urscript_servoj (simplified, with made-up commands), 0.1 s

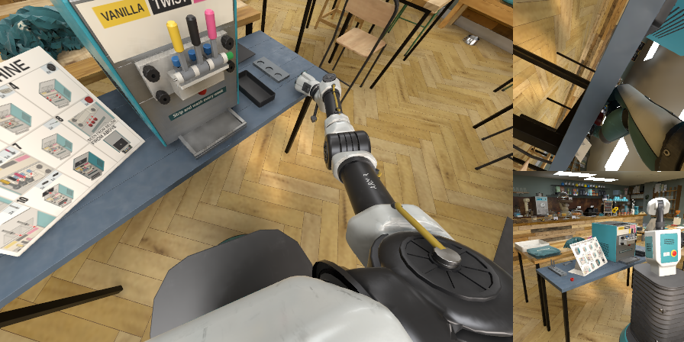R joints 62 30 34 86 -28 -151, 776 -528 732, 78 -57 -26, 59 80 0, 14, tips 15 26 124, 16 64 125, 7 44 67, -10 40 59, -21 40 53. Torso joints 178. Base. Head -20 52. Camera 161 -30 1245, 40 -21 -89, -33 -94 7
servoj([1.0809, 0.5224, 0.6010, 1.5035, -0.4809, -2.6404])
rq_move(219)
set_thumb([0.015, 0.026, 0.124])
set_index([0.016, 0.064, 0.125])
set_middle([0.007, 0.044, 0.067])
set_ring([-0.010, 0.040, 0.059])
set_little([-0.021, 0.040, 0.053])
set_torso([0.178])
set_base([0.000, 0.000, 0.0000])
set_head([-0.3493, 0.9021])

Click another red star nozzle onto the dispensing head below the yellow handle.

servoj([1.0781, 0.5224, 0.6094, 1.4936, -0.4806, -2.6279])
rq_move(255)
set_thumb([0.016, 0.036, 0.121])
set_index([0.017, 0.054, 0.122])
set_middle([0.007, 0.044, 0.064])
set_ring([-0.010, 0.040, 0.058])
set_little([-0.021, 0.041, 0.052])
